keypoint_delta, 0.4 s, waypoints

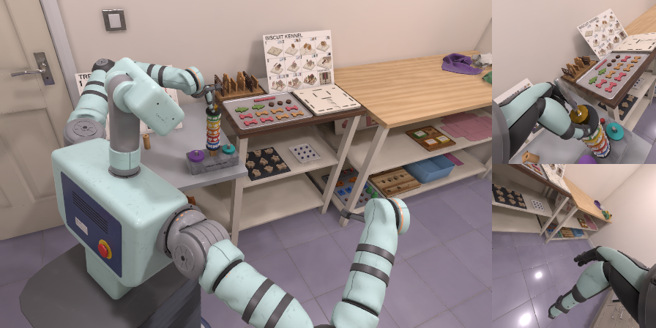R 380 675 517, 0 100 0, 63 0 78, 81, tips 13 -10 103, 18 89 104, 3 90 105. L -77 650 1072, 36 93 7, 11 4 -99, 26, tips 13 -13 104, 13 -66 105, 5 -36 62. Base. Camera 942, 5 65 75, 100 -8 0

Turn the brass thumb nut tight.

R501500500t500500500i500500500 L500501501500499507503500488t500492500i500507500m500500500 B500500500
